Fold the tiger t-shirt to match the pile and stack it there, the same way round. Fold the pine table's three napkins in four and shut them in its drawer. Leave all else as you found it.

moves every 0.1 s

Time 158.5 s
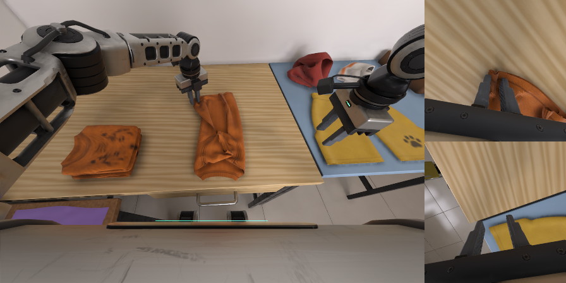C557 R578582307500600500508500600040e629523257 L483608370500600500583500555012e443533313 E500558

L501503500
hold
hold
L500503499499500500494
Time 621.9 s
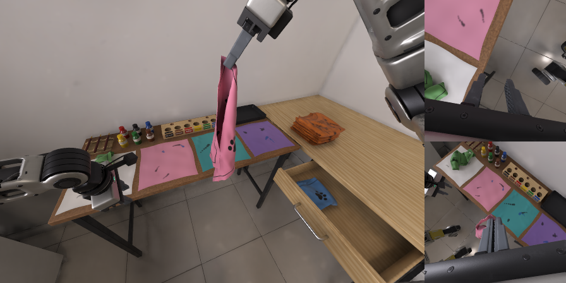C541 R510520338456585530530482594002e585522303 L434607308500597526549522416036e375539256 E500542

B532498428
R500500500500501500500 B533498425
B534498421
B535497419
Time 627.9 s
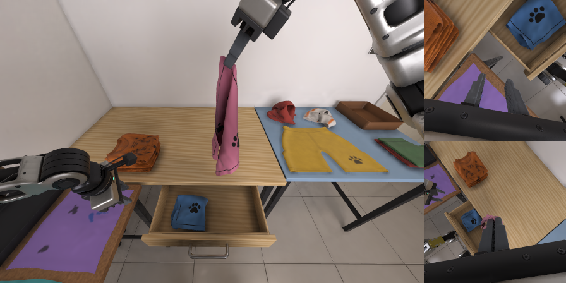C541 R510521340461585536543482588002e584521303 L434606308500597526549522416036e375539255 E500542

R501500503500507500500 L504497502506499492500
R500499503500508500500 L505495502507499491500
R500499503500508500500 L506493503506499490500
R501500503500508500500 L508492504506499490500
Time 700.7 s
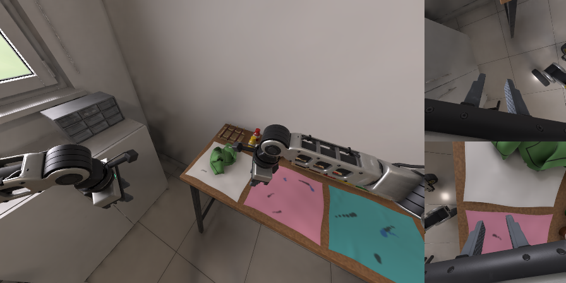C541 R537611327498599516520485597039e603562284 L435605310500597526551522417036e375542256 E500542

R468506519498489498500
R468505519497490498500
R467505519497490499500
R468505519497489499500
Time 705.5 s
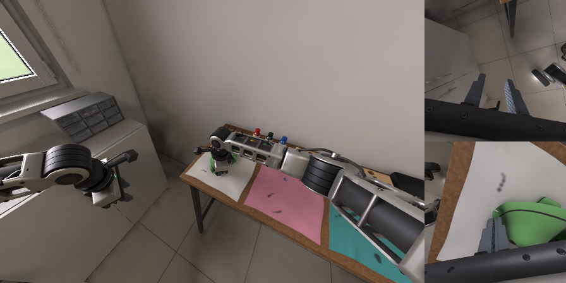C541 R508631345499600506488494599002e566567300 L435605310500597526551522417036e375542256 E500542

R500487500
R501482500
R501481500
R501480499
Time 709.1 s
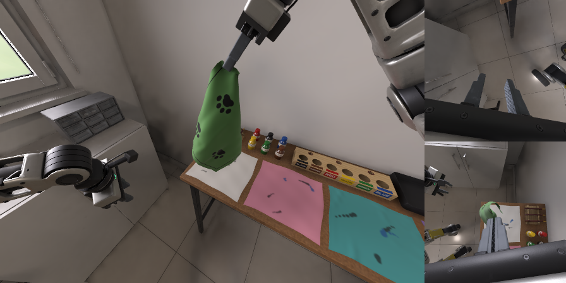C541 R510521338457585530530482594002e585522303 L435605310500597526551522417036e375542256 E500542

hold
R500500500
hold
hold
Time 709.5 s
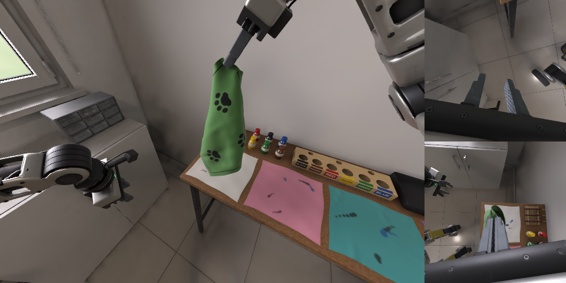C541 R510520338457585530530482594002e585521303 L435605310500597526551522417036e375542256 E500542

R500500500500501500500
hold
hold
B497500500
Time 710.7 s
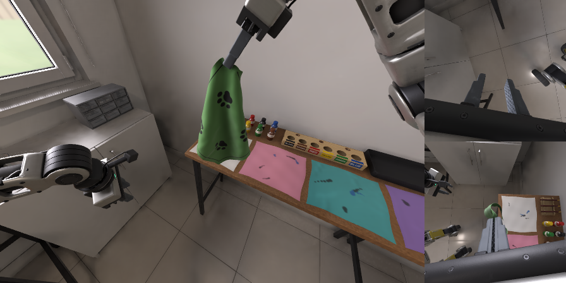C541 R510520338457585530530482594002e585521307 L435605310500597526551522417036e375542259 E500542

B437500501
B441500501
B447500500
B455500500
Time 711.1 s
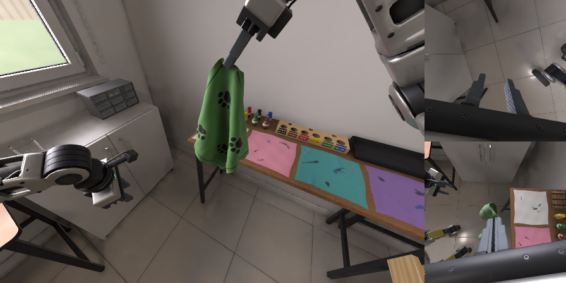C541 R510520338457585531531482593002e585521306 L435605310500596526551523417036e375542258 E500542

B464500501
B475500501
B487500500
B497500498
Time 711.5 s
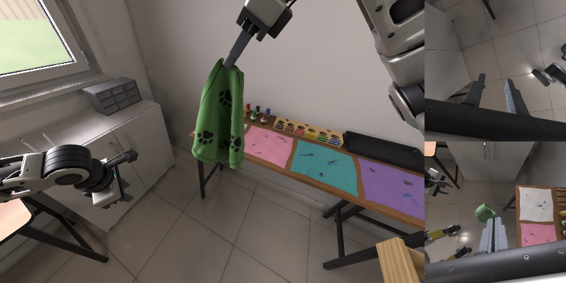C541 R510520338457585531531482593002e585521303 L435605310500596526551523417036e375542256 E500542

B502500495
B504500490
B505500485
B506500479
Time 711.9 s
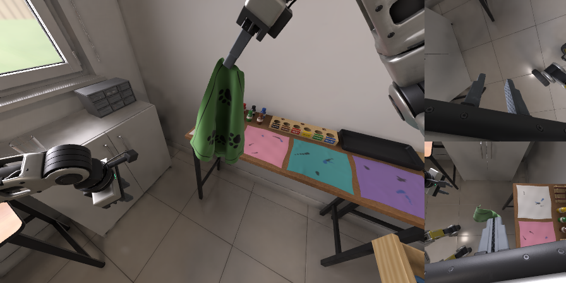C541 R510520338457585530531482593002e584521303 L435605310500597526551522417036e375542254 E500542

B508500474
B510499469
L501500501 B512499464
B513500459
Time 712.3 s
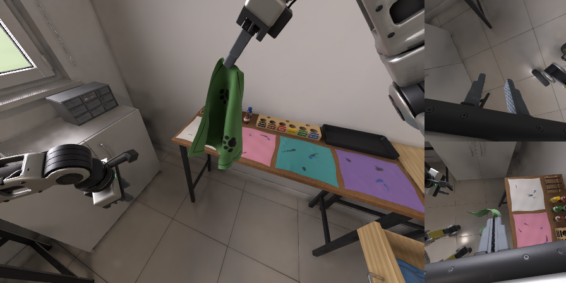C541 R510520338457585531531482593002e583521303 L435605310500597526550522417036e375542253 E500542

R501500500 B515500455
B516499451
B518499446
B519499442
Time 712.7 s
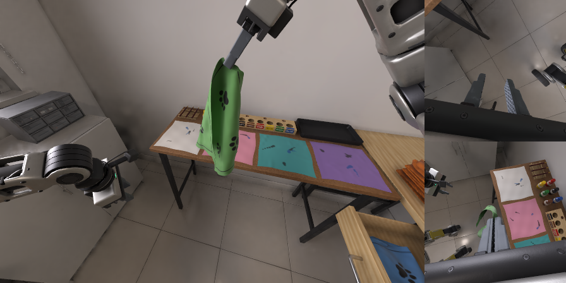C541 R510520338457585531531482593002e583521304 L435605310500597526551522417036e375542252 E500542

B520499438
B522499435
R501500500 B523498431
B524498428
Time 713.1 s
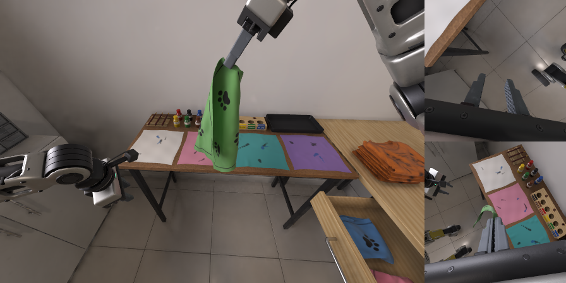C541 R510520338457585530531482593002e583521304 L435605310500597526551522417036e375542251 E500542

L501500500 B524498425
B525498423
R500500500 B526498421
B527498419
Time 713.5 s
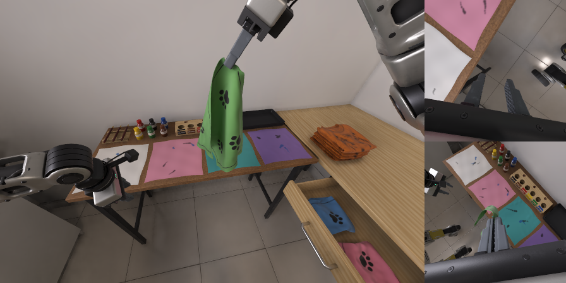C541 R510520338457585531531482593002e583521304 L435605310500597526551522417036e374542251 E500542

B527498417
B527498416
B528498415
B528498415
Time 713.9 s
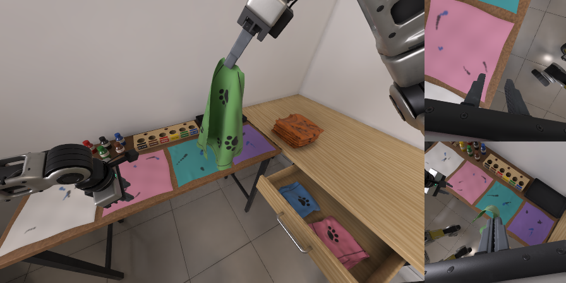C541 R510520338457585531531482593002e583521304 L435605310500597526551522417036e374542250 E500542

B528498415
B528498415
B528498415
B528498415
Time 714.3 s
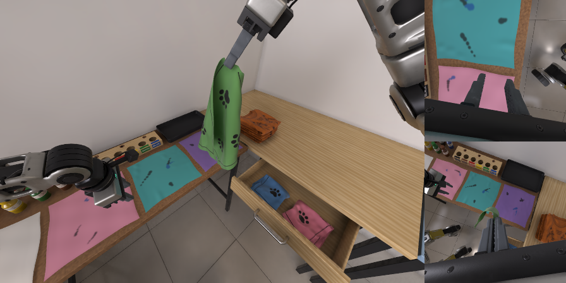C541 R510520338457585530531482594002e583521304 L435605310500597526551522417036e374542250 E500542

B528498416
B527498418
B526498420
B526498422
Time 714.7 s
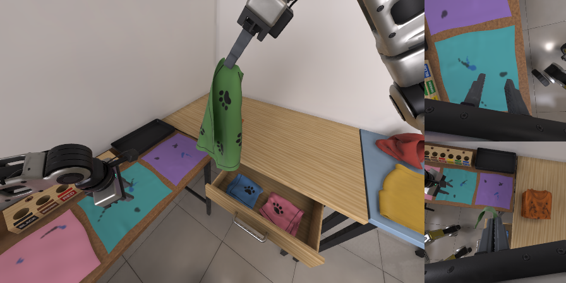C541 R510520338457585530530482594002e583521304 L435605310500597526551522417036e374542251 E500542

B525498424
B524498427
B523499430
B522499433
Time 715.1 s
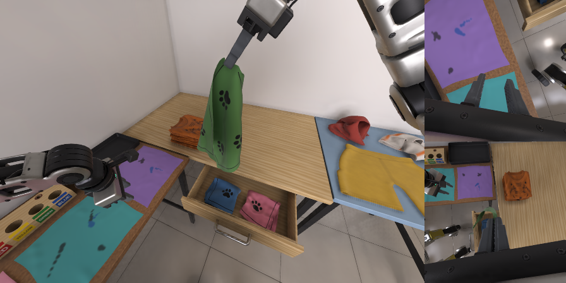C541 R510520338457585530530482594002e583521304 L435605310500597526551522417036e375542252 E500542

B521499436
B520499440
B518499444
B517499448
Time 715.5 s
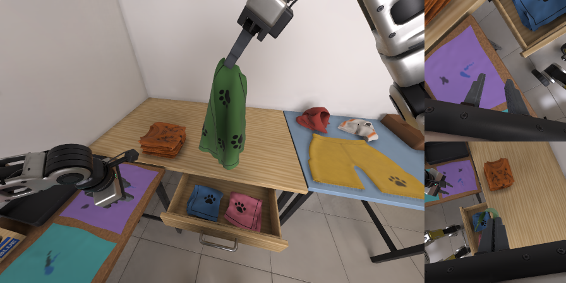C541 R510520338457585530530482594002e583521303 L435605310500597526551522417036e375542253 E500542

B516499453
B514499457
R499500500 L499500500 B512500462
B511500467
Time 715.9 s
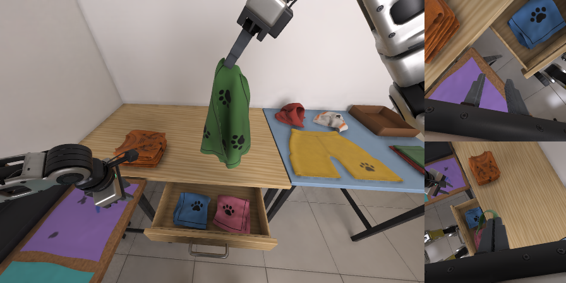C541 R510520338457585530530482594002e584521303 L435605310500597526551522417036e375542254 E500542

B510500472
B508500477
B506500482
R499500499 L499500499 B504500487
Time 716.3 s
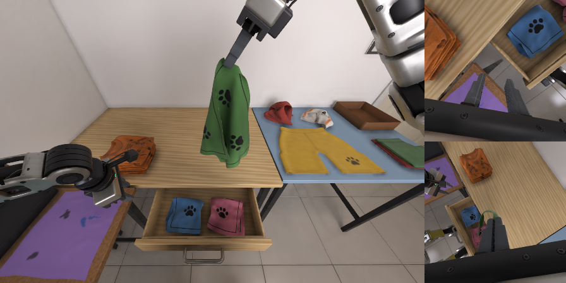C541 R510520338457585530530482594002e584521303 L435605310500597526551522417036e375542255 E500542

R499500500 B502500492
L500500499
hold
hold
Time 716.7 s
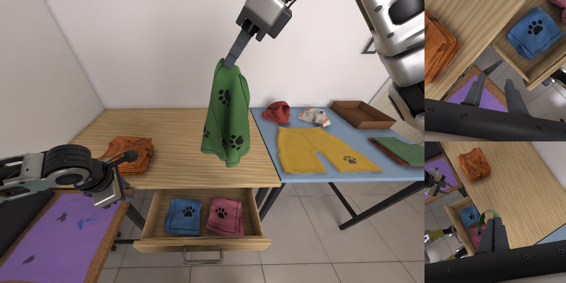C541 R510520338457585530530482594002e585521303 L435605310500597526551522417036e375542256 E500542

hold
hold
hold
hold
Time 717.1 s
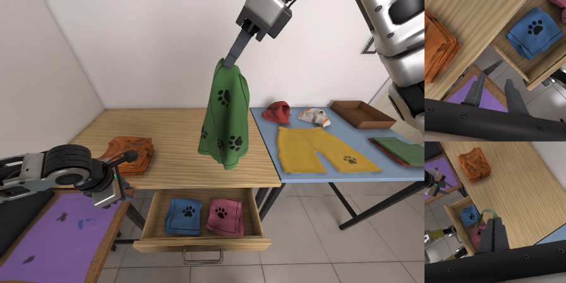C541 R510520338457585530530482594002e585521303 L435605310500597526551522417036e375542256 E500542

hold
hold
hold
hold
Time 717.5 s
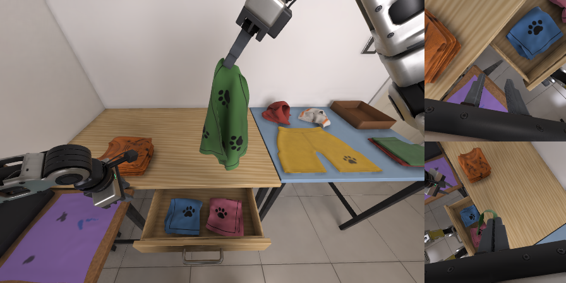C541 R510520338457585530530482594002e585521303 L435605310500597526551522417036e375542256 E500542

hold
hold
hold
hold
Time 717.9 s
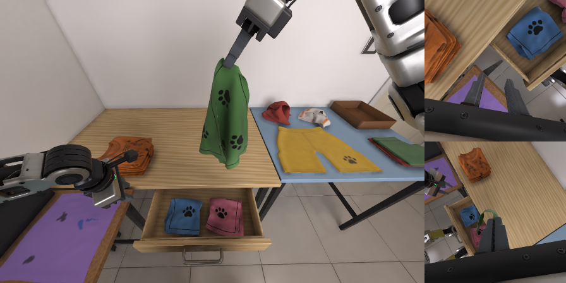C541 R510520338457585530530482594002e585521303 L435605310500597526551522417036e375542256 E500542

hold
hold
hold
hold
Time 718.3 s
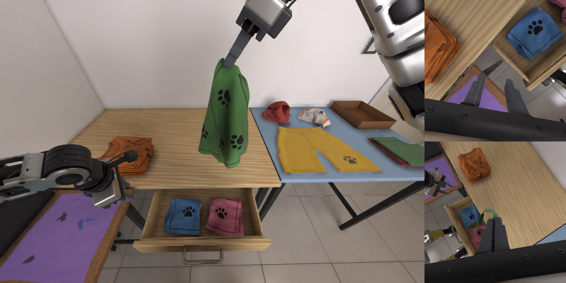C541 R510520338457585530530482594002e585521303 L435605310500597526551522417036e375542256 E500542

hold
hold
hold
hold
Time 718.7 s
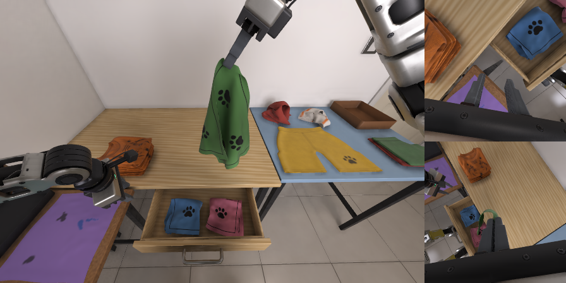C541 R510520338457585530530482594002e585521303 L435605310500597526551522417036e375542256 E500542

hold
hold
hold
hold
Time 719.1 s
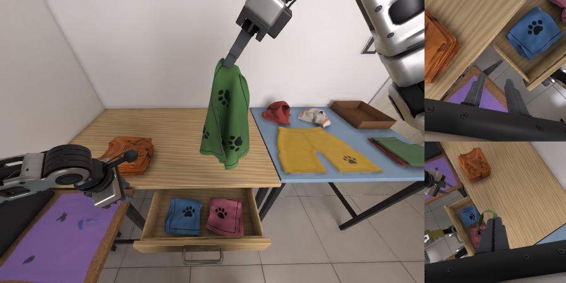C541 R510520338457585530530482594002e585521303 L435605310500597526551522417036e375542256 E500542

hold
hold
hold
hold
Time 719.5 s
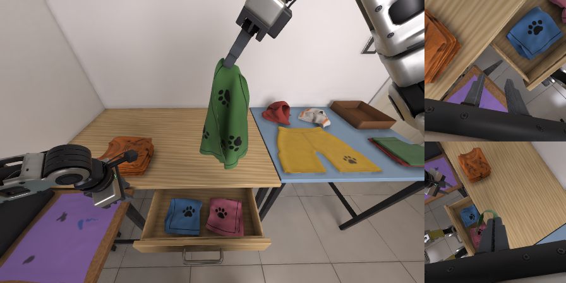C541 R510520338457585530530482594002e585521303 L435605310500597526551522417036e375542256 E500542

hold
hold
hold
hold
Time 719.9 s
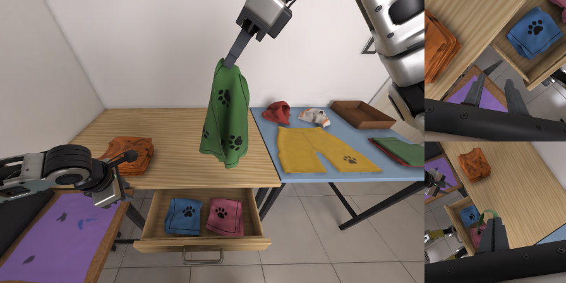C541 R510520338457585530530482594002e585521303 L435605310500597526551522417036e375542256 E500542

hold
hold
hold
hold
hold
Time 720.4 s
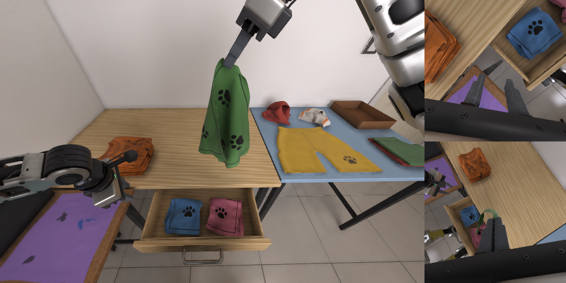C541 R510520338457585530530482594002e585521303 L435605310500597526551522417036e375542256 E500542

R500500500500501500500 L506497503502500497500
R500500501500503500500 L512494505504499495500
R500500501500504500500 L514492506504499494500
R500500501500504500500 L514492506504500494500
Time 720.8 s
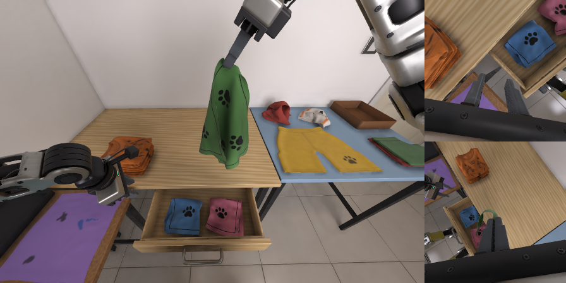C541 R510520339458585532534482592002e585521303 L440603312507595531553523418036e375542256 E500542

R500500501500505500500 L513493506504499494500
R499500501500505500500 L513493506504499493500
R499500502500505500500 L512493506505499493500
R500500502500506500500 L512493506505499494500
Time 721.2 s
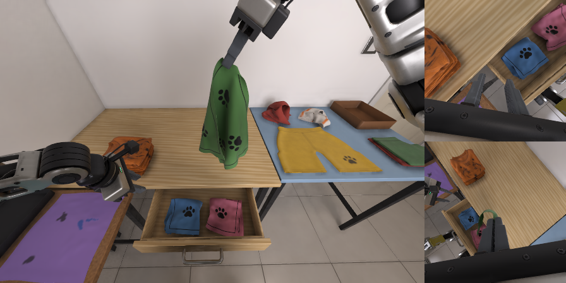C541 R509520339461585535541482589002e584520303 L445600314516591538556523421036e375542256 E500542

R500500502500507500500 L512493506504499494500
R500500502500507500500 L513493505504500494500
R500500501500507500500 L512493505504500494500
R500500501500507500500 L512493506505499493500
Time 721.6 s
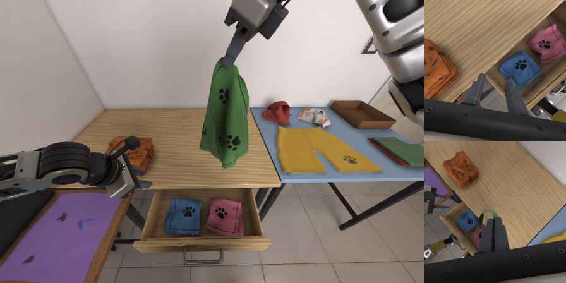C541 R510520340465585539551482584002e583519303 L450597317523587543559522422036e376542257 E500542

R499500502500507500500 L511494506505499493500
R499500502500507500500 L510494505504500494500
R499500502500508500500 L510494504504499494500
R500499502501509500500 L511494505504499494500
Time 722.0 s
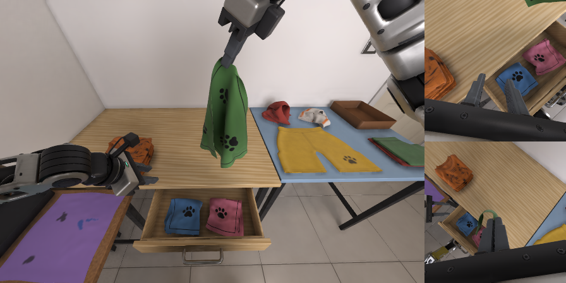C541 R509521341469585543560482578002e582518303 L455594319531581549562522425036e376543256 E500542

R500499502501509500500e498492499 L511493505504499494500
R499500503500509500500 L510493505505499494500
R500500503499509500500e500488497 L510494504505500493500
R500500502500509500500 L509494504504500493500
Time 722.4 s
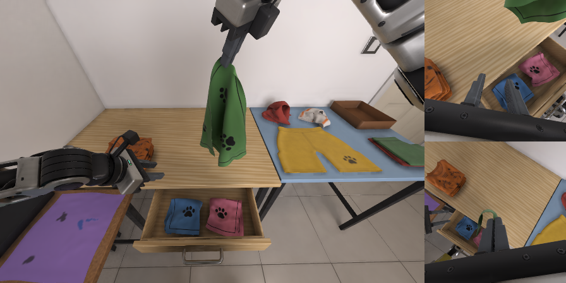C541 R509520342476585547570482569002e581514303 L460591321538575555565520427036e376544256 E500542

R500500502500509500500 L509494505504499494500
R499500503500509500500 L509494505504499494500
R499500503500510500500e497490498 L509495504504499494500
R499500502500510500500e498485496 L508495504505499494500
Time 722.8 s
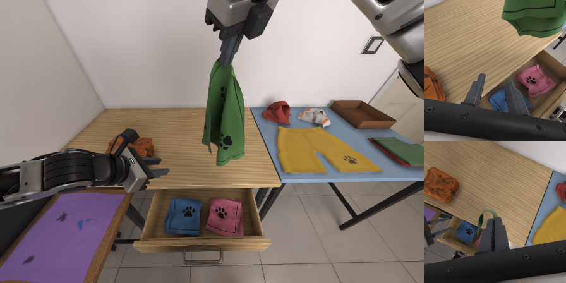C541 R509521343483585550579482558002e579510302 L464589323544567560568519429036e376545256 E500542

R500500502500510500500 L508494504505499494500
R499500503500510500500 L507495504504499494500
R499500503500510500500 L507495504504499493500
R499500502500510500500e495488497 L507495503505499493500
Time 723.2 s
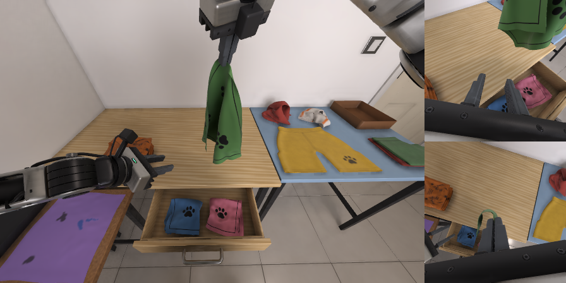C541 R508521344491585552587482546002e577507302 L467586325549559565571517431036e376547256 E500542

R500500502500510500500 L507495503505500494500
R500499502500509500500e495489497 L507495503504500494500
R499500503500509500500 L506495504504499494500
R499500503500510500500e493490497 L506495503504499494500
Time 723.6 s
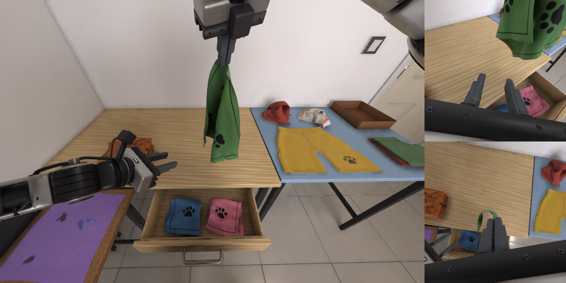C541 R508521345498585552593482533002e574502301 L470584326553549569573515433036e377549256 E500542

R500500503500510500500e493486495 L506496502504499494500
R500499502500510500500 L505495502505499494500
R499500502500510500500 L505495503505499494500
R499500503501510500500e492493498 L505496503504499493500
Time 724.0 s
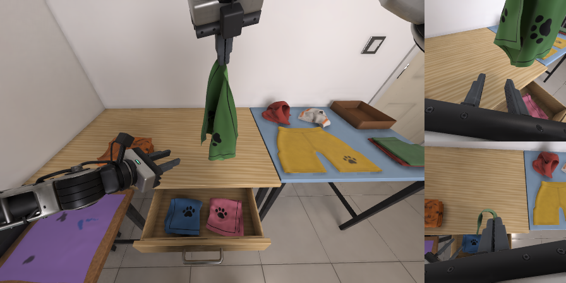C541 R508521346506585552597482518002e571498300 L472582327556540572575512435036e377552255 E500542

R499500503501509500500e493488495 L505496502504500493500
R500500502500509500500 L504496501504500494500
R500500502500509500500 L503496502504499494500
R500500502500509500500 L503496503505499494500
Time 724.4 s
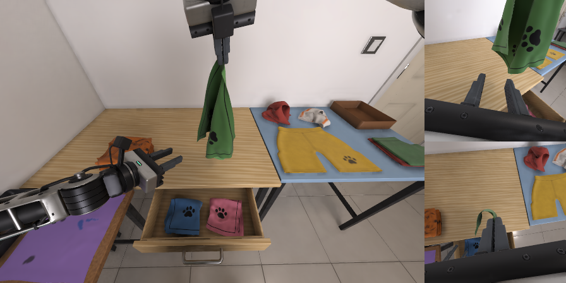C541 R508521347513585551598482505002e567495299 L474580328559529575576509436036e378556253 E500542

R499500502500509500500e491494498 L503497502505499494500e503509497
R499500502500508500500 L503497501504499494500
R500499502500508500500e491492496 L503497501504499494500
R500500502500508500500 L503497501504499493500
